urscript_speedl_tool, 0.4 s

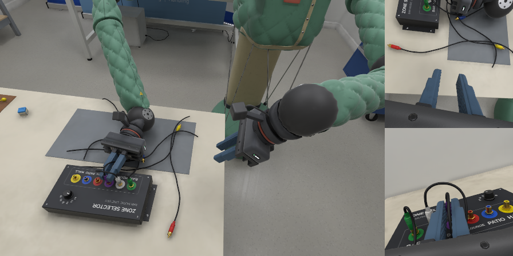R -189 492 257, -25 -1 -97, -97 0 25, 9. L 91 407 282, -55 82 14, 25 0 97, 26. Camera 556, 4 75 65, 100 -5 0

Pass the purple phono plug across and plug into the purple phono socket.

speedl(in_tool([0.012, 0.000, 0.002, 0.00, 0.00, 0.00]), a=5) # right
rq_move(254) # right
speedl(in_tool([-0.001, -0.002, 0.002, 0.00, 0.00, 0.00]), a=5) # left
rq_move(196) # left
